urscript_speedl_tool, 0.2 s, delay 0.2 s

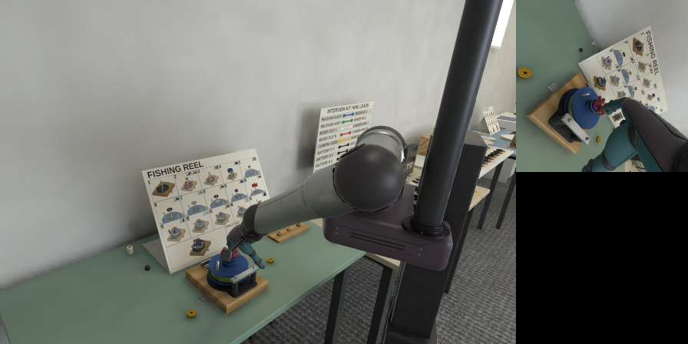R 0 582 850, 31 90 31, -70 0 71, 96, tips 15 -12 123, 24 105 124, 6 106 125, -10 40 66, -21 39 60. Base. Camera 732, 2 35 94, 100 -6 0

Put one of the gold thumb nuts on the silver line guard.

speedl(in_tool([0.084, 0.023, -0.018, -0.19, 0.21, -0.54]), a=5)
rq_move(101)
set_thumb([0.000, 0.036, 0.001])
set_index([0.000, -0.046, -0.001])
set_middle([0.000, -0.040, 0.000])
set_ring([0.000, 0.000, 0.000])
set_little([0.000, 0.000, 0.000])
set_base([0.000, 0.000, 0.00])
